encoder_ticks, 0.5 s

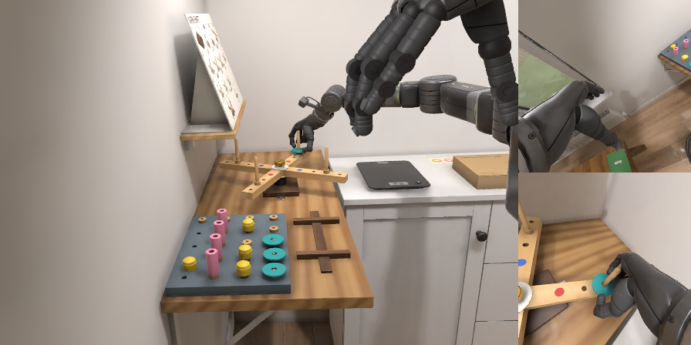R joints 89 81 -92 58 -99 46 -138, 480 -731 82, 21 14 -97, 57 -82 0, 28, tips 16 17 107, 16 77 108, 6 45 63, -10 43 56, -22 42 51. L joints 11 127 32 102 120 -80 30, 365 328 443, 0 0 -100, -100 0 0, 96, tips 15 12 123, 21 -106 124, 4 -106 125, -13 -107 122, -28 -104 102. Torso joints 264. Base. Camera 472 685 526, 10 -93 -34, -100 -8 -5
3063,2972,1006,2710,920,2573,479,28,16,17,107,16,77,108,6,45,63,-10,43,56,-22,42,51,2168,3497,2414,3213,3418,1135,2385,96,15,12,123,21,-106,124,4,-106,125,-13,-107,122,-28,-104,102,264,0,0,2048

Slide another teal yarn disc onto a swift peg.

3102,2975,1033,2713,900,2630,466,37,15,11,112,15,83,113,6,44,72,-10,41,63,-21,40,57,2168,3497,2414,3213,3418,1135,2385,96,15,12,123,21,-106,124,4,-106,125,-13,-107,122,-28,-104,102,264,0,0,2048
